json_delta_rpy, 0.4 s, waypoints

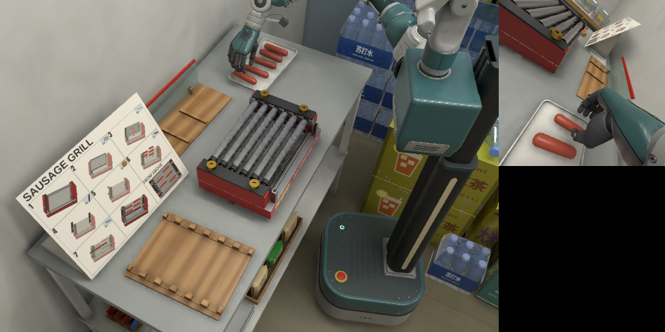R 557 -346 71, 0 0 -100, 47 88 0, 33, tips 15 23 125, 21 71 126, 4 71 125, -12 72 122, -27 74 109. Base. Camera 381 955 1196, 8 -61 -79, -99 -13 1

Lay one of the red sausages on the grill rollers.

{"arm": {"position": {"x": 4.0, "y": -6.7, "z": -4.9}, "rotation": {"roll": -0.3, "pitch": -0.5, "yaw": -3.9}, "thumb": {"thumb_x": -0.3, "thumb_y": -0.2, "thumb_z": -0.1}, "index": {"index_x": -0.1, "index_y": -0.4, "index_z": -0.4}, "middle": {"middle_x": 0.0, "middle_y": 0.2, "middle_z": 0.1}, "little": {"little_x": 0.1, "little_y": -0.2, "little_z": 0.0}}, "base": {"forward": -0.1, "left": -0.1, "turn_left": 0.0}}
